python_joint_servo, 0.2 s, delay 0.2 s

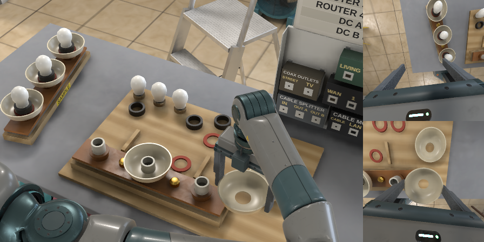R joints 92 80 -79 123 -83 100 -126, 442 -452 992, 0 0 -100, -18 -98 0, 120. L joints -28 135 36 90 129 -89 25, 564 409 1206, 0 0 -100, 0 -100 0, 128. Torso joints 664. Base. Camera -264 -632 1917, 65 31 -70, 43 -90 -1
right.servo_j([1.600, 1.394, -1.384, 2.146, -1.454, 1.746, -2.200])
right.gripper.move(0.120)
left.servo_j([-0.492, 2.362, 0.636, 1.564, 2.248, -1.562, 0.431])
left.gripper.move(0.128)
torso.move(0.664)
base.move(0.000, 0.000, 0.000)

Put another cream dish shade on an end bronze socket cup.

right.servo_j([1.606, 1.196, -1.355, 2.245, -1.405, 1.755, -1.898])
right.gripper.move(0.100)
left.servo_j([-0.490, 2.361, 0.635, 1.566, 2.248, -1.562, 0.432])
